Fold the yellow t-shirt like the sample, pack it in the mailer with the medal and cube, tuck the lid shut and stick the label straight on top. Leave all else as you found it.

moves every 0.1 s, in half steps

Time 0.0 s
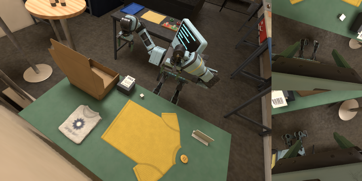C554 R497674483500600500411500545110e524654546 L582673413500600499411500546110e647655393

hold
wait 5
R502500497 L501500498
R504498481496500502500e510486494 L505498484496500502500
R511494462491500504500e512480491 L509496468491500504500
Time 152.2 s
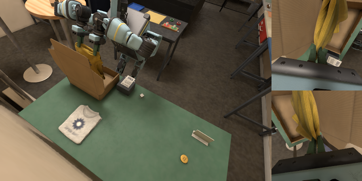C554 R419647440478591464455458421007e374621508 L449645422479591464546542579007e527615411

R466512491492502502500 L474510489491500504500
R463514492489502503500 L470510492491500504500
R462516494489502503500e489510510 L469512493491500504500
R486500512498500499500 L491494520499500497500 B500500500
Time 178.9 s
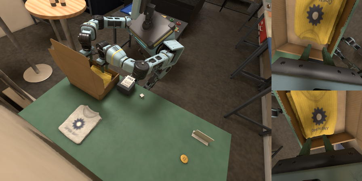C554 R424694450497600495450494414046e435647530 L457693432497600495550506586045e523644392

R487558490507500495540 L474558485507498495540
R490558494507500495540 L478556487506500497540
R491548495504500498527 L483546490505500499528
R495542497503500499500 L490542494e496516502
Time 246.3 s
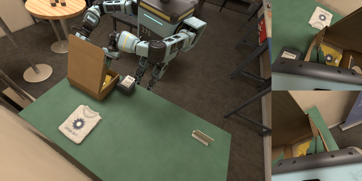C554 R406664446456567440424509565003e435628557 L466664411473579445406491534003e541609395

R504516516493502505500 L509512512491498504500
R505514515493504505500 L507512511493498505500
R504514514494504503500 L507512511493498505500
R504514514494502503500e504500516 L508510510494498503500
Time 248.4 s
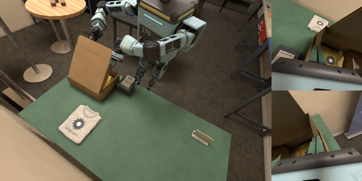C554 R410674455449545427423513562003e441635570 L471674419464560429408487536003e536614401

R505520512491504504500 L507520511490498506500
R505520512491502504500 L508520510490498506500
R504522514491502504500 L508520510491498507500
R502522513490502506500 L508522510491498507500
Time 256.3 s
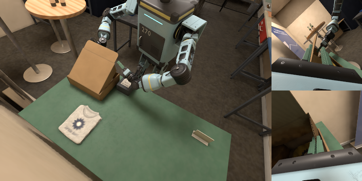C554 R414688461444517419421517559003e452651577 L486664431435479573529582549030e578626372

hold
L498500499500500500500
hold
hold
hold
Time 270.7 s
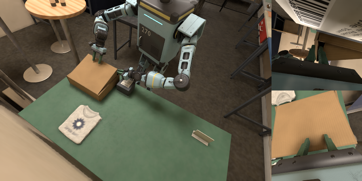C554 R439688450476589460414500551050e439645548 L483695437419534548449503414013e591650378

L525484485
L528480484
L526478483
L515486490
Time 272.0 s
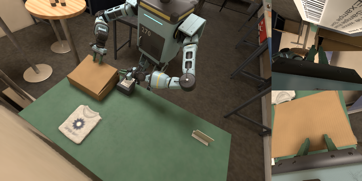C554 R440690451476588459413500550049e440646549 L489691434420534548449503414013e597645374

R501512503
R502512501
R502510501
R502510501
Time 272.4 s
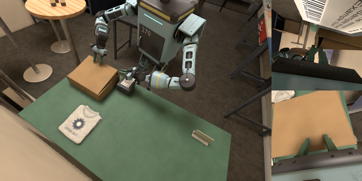C554 R440692451476588459413500550049e440646549 L489691434419534548449503414013e597645374

R501512503
R501512503
R502512501
R502512501
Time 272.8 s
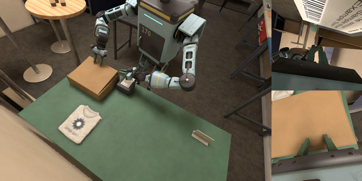C554 R440695451476588459414499550049e441647550 L489691434419534548449503414013e597645374

R500512500
R500510500
R500510500
R499512502
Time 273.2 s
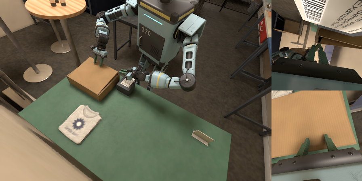C554 R440697451476588459413500550050e441648550 L489691434419534548449503414013e597645374

R499512502
R500512500
R500512500
R500510500
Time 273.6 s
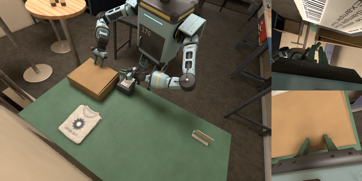C554 R440699452476588459413500550050e441649550 L489691434419534548449503414013e597645374

R500510500
R500512500
R500512500
R500512500
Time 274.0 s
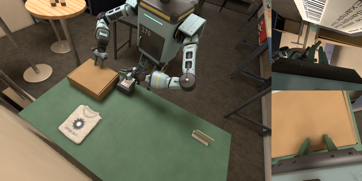C554 R440701452476588459413500550050e442650550 L489691434419534548449503414013e597645374

R500512500
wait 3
R500502500
hold
R500504500
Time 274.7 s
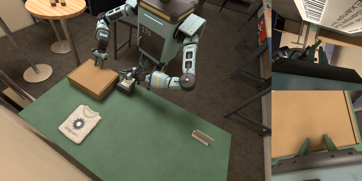C554 R440703452476588459413500550050e442651550 L489691434419534548449503414013e597645374

hold
R498504499
R498504499
R500504500
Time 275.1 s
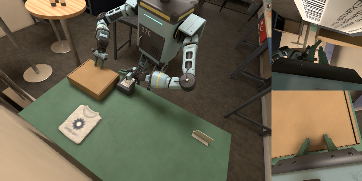C554 R440703452476588459413500550050e442651550 L489691434419534548449503414013e597645374

R500506500
hold
R498504499
hold
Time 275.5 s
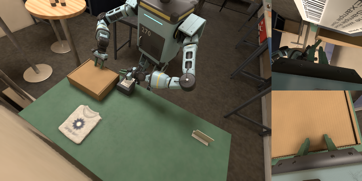C554 R440704452476588459413500550050e442651550 L489691434419534548449503414013e597645374

hold
R500488500493504496500 L498496496498498496500
R500472500488508493500 L496490491497498494500
R503466499484510491500 L494486490495496493500
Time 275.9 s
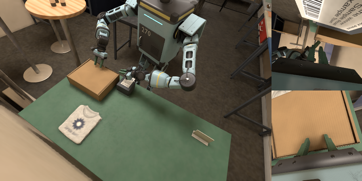C554 R440700452477586455416506553050e442650552 L488689433420538547451503413013e597643373

R506472501481510489500 L496490491493496491500
R506480501478512490500 L494488490493496491500e496488495
R504484500477512489497 L494486490494496490500
R505490499476512486500 L494488490494494490500
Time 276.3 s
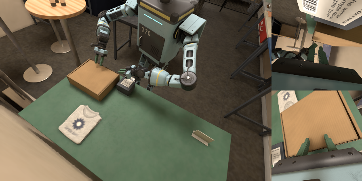C554 R442696452480580443422522558047e443650559 L487687430421545542454502411013e595640372

R504490500476514486500 L492486486493494491500
R507490500476514486500 L492488486494494490500
R504490500475514488500e511502529 L492486486493494489500
R504492500475514488500e512504530 L492488486493494489500
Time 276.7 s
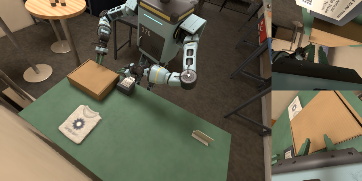C554 R443694452481570431432541561047e446651565 L485684427423553536458501409013e593635371

R507492500474514485497e516510528 L492488486493494489500
R505492499472516484500e521514528 L490488485493494489500
R504494500471516486500 L490490485493494489500
R504492500471516486500 L489490484493494489500
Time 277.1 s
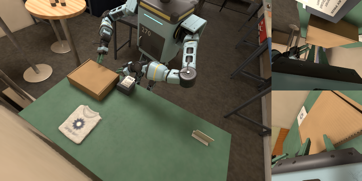C554 R444692452479557421445560558044e450654571 L483682424427561529462499407013e589630370

R507494500474516485497 L489492487493494489500
R507494500474516485500 L488490486493494489500
R505494499471516486500 L489492484493494489500e474468501
R505494499471516486500 L489494484493494489500e474468501
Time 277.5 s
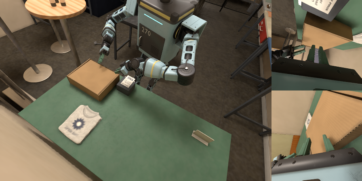C554 R445691452475542413459577549041e458661576 L481680421431569523466497406013e584624370

R505496499473516487497 L489494484493494489500e475474504
R505496499474516485500 L489494487493494489500e475478504
R505496499474516485500 L489492484491494488500e474478505
R507500500475514488500 L488496486493494489500e475482506
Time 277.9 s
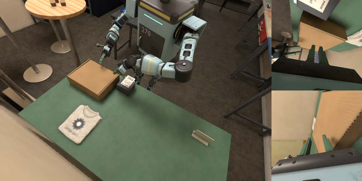C554 R446690452468528409473589537038e471672578 L478679418436576515470494405013e578619371

R508498498473514487497 L488494486494494490500
R508500498474516485500 L489496487493494489500
R505500499476516486500 L489496487493496489500
R505500499477514489500 L489496487494496490500
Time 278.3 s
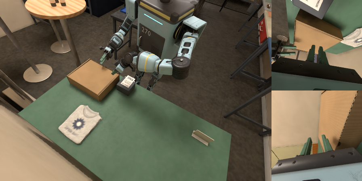C554 R447690451461516409485596524035e489683575 L476678416441580510473492404013e573615373

R506502497477514489497 L489496487493496491500
R505502499479512488500 L489494487493494491500
R505502499481512489500 L491496488494494490500
R505502499480512491500 L488496488495496493500
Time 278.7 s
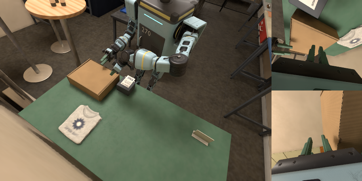C554 R449690451453504412496600507032e505690570 L473677413448585504476490403013e569612375

R505502499480510491500 L490496489495496493500
R503500499488506493500
hold
hold
hold
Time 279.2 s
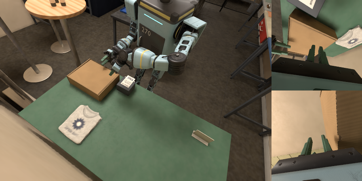C554 R449690451449500414500600500032e514692566 L472676411450586501478489403013e566611376

B498503500
B494507500
B489513500
B485518501
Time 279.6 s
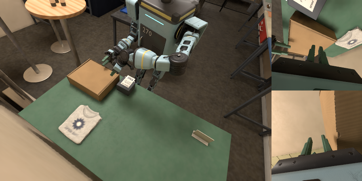C554 R452691451450500414501600500032e518692565 L476677411450587501478489403013e570611375

B481522501
B478526501
B476530500
B473532500
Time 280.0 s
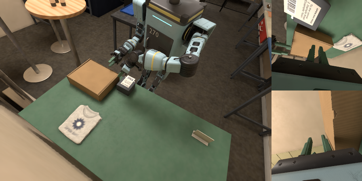C554 R467691449450500414500600500032e532692563 L490676409450587501478489403013e585611374

B471534501
B470536501
B470536501
B470536501
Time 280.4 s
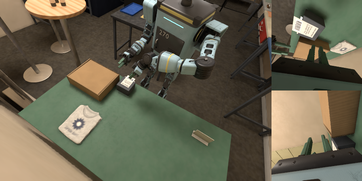C554 R488690447450500413500600500032e552692561 L511676407450586501478489403013e605611372

B471535501
B472534501
B474531501
B476528500
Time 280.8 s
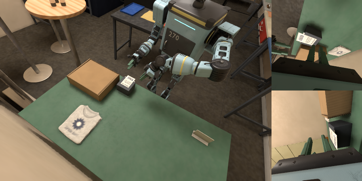C554 R507690444450500413500600500032e571692559 L531676405450586501478489403013e625611370

B480524500
B484520501
B487516501
B491510500
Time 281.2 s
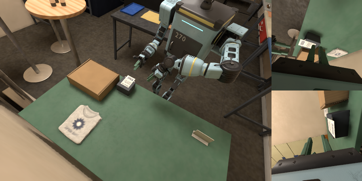C554 R518690443450500413500600500032e582692558 L542676403450586501479488403013e637611369

B495505500
hold
hold
hold
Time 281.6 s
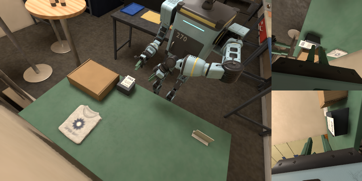C554 R520690443450500413500600500032e584692558 L544676403450586501479488403013e638611369

hold
hold
hold
hold
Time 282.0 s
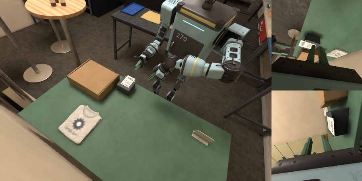C554 R521690443450500413500600500032e584692558 L544676403450586501479489403013e638611369

R498514499
R498526496
R498532496500502500500
R496534495
